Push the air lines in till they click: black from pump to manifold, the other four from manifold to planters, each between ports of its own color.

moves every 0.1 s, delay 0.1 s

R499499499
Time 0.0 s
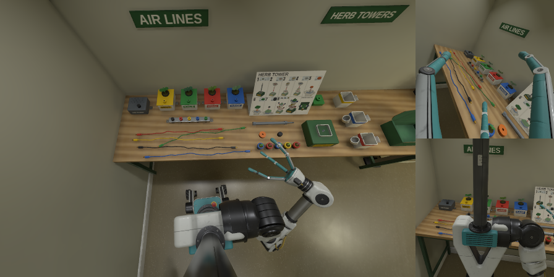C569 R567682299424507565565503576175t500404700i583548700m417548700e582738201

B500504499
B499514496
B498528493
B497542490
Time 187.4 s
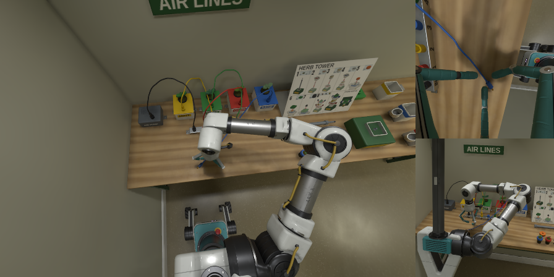C569 R504697297502600503468503405032t500477667i520512667m480511668e591614288

R472518485489507504500e484517512
R481513490493505503500e491511507
R489509494e495507504
R494505496e499508503
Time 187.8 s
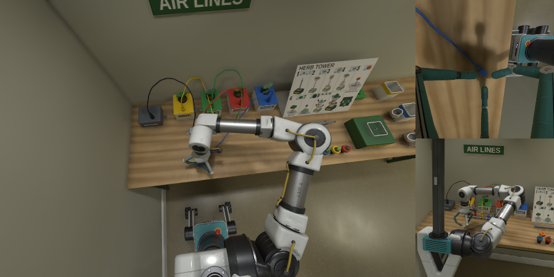C569 R494703291497599489460489409032t500477667i520512667m480511668e584619293

Re500506502
hold
hold
hold
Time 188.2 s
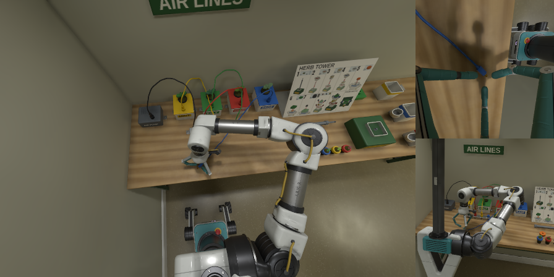C569 R492705289496599487459486410032t500477667i520512667m480511668e583620294

R499505500
R499512502
R499521504500499500500
R499526505
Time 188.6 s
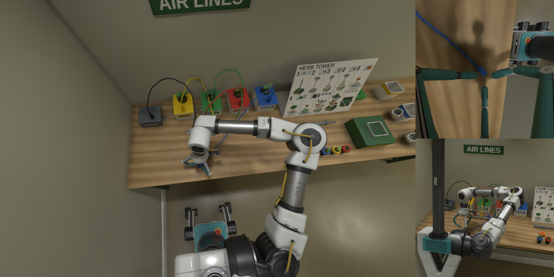C569 R492707290496599487459486410032t500477667i520512667m480511668e583621294

R500526504
R500522502
R499515501
R499510500
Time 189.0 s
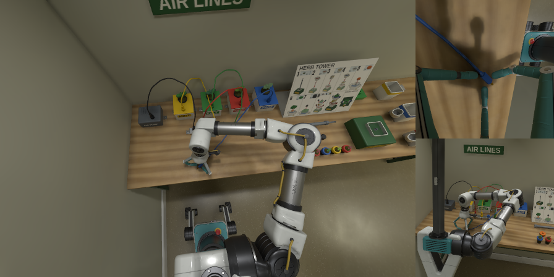C569 R492715291496599487460486410032t500477667i520512667m480511668e582625295

hold
hold
Rt500500501
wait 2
Rt500504501i496497500m505498500
hold
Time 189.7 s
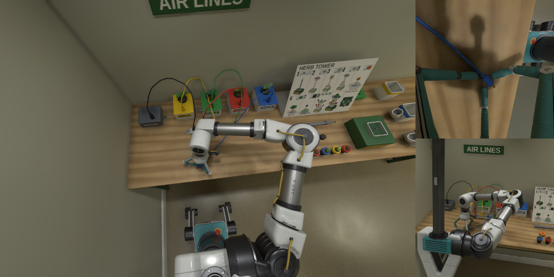C569 R492717292496599487459487410032t500478667i520512667m480511668e582627296

Rt500504501i496497500m504498500
Rt500504501i496498500m504497500
Rt500504501i496498500m504497500
Rt500504501i499500500m504497500
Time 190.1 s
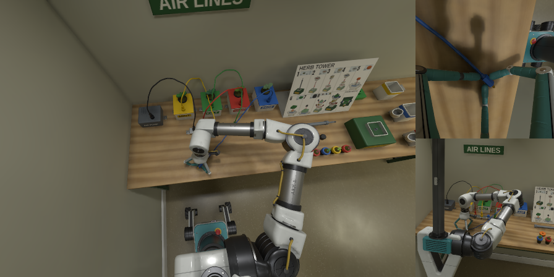C569 R492717292496599487459487410021t500483667i515509667m485509668e582627296

Rt500501500i498499499m502499499
Rt500504497i493496496m506498496
hold
Rt500502498i495496497m503500498
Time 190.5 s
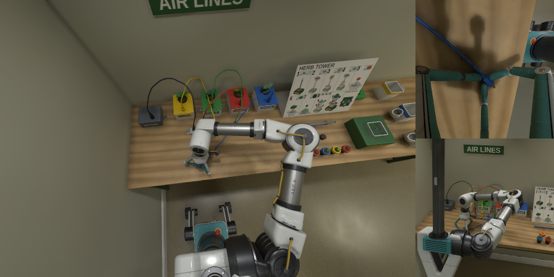C569 R492717292496599487459486410015t500487667i514508667m489506667e582627296

Rt500503499i494496498m504499499
Rt500504498i493496497m505498498
Rm506498498
Rt500505497i492495496
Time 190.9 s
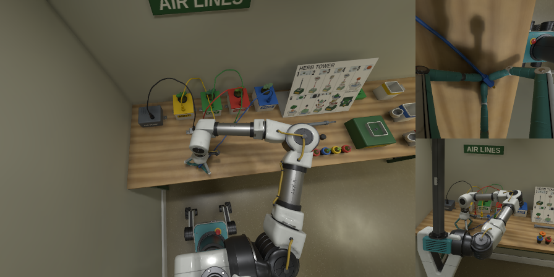C569 R492717291496599487460486410014t500487666i514508667m489504666e582627296

R499499499t500503499i494496498m504500499
R499497499t500504498i493496497m505499498
R499491499
R499484499t500505498i491495496m507498498
R500472499t500505497i490494495m507498497
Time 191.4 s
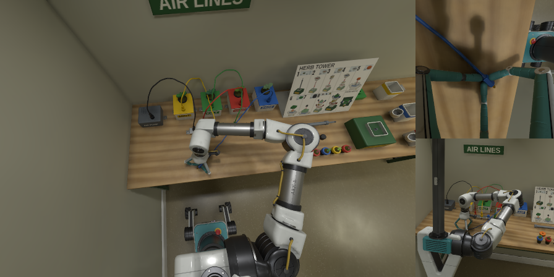C569 R492717291496599487460486410013t500488666i514509667m490504666e582627296

R500459499501499499500t500506497i490493495m508498497e502479493
R500445500503498498500t500507497i489492494m509498496e500469490
R500433500505497497500t500507496i488492493m509498495
R501425501508495495500t500507496i486491492m510498495
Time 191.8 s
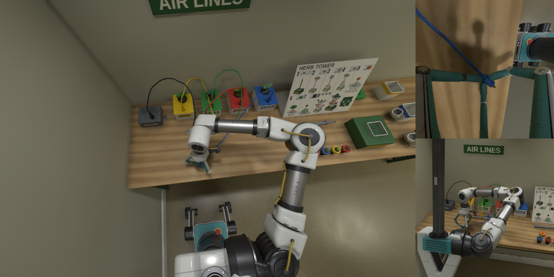C569 R492705292497599488460488409011t500490665i514509668m491502665e582620294

R502420502512493494500t500507496
R503418503516491492500i487490493
R505418504519489490500e487447473
R507420505521488489500e487448470
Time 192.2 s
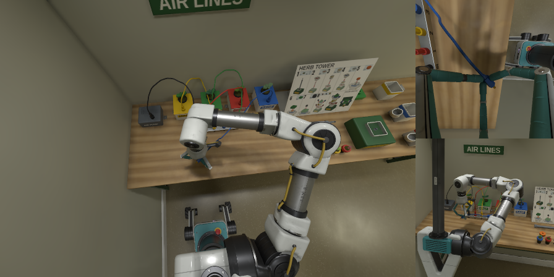C569 R493683294502600498465498406010t500491665i513510668m491501665e580605288

R508422507522487488500e488450467
R510425509524486487500
R512430511525485487500
R514438514527485486500
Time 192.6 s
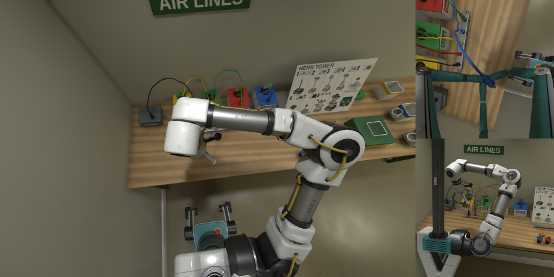C569 R497657298512597522480524405010t500491665i513510668m491501665e576588277

R516446516528485486500
R517457518528485486500
R518467520528484486500
R519479523527484486500
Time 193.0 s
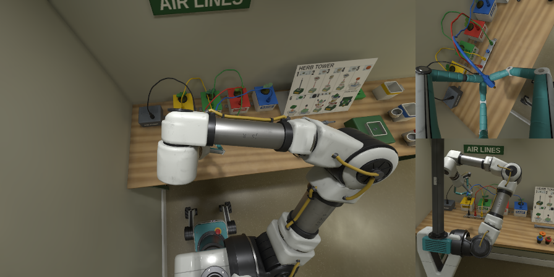C569 R502636305520583553502554416010t500491665i513510668m491501665e577578267

R520491526526485487500e525504494
R522505530524487488500e528515505
R523519534520489490500
R523533537515492493500
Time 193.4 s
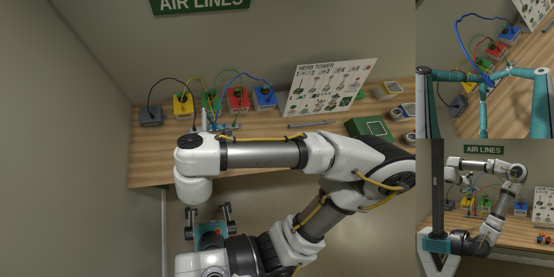C569 R510628317518556581528576441010t500491665i513510668m491501665e584577264

R522545539509494496500
R521555539505497498500
R519563539e515535525
R517568537e509535526
